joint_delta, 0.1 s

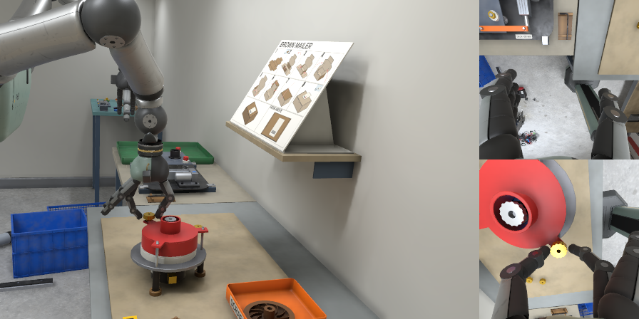R joints 115 33 -127 121 -61 6 -4, 449 -171 156, 1 -1 -100, -100 7 -1, 29, tips 0 -24 145, 23 103 129, 0 23 147, -23 102 129. L joints -8 132 7 126 -60 30 -130, 398 392 312, 0 0 -100, 0 -100 0, 126, tips 0 76 145, 23 -74 147, 0 -74 147, -23 -74 147. Torso joints 825. Base. Camera 372 -1280 572, 25 94 -23, 97 -24 8

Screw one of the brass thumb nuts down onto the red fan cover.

R499502501499499500211499t500500500i500499500m500500500r500500500 B500500500
